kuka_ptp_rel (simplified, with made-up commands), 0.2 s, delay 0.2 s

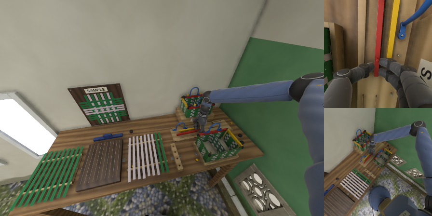R joints 94 40 -123 92 -59 1 127, 786 -310 33, 0 0 -100, 96 27 0, 8, tips 0 -19 175, 15 11 178, -15 11 178. Torso joints 800. Base. Camera 143 -4 825, 76 3 -65, 4 -100 0

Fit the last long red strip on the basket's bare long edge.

PTP_REL {A1 0.45, A2 0.25, A3 0.21, A4 0.34, A5 -0.48, A6 0.17, A7 0.03}
GRIP(0.0)
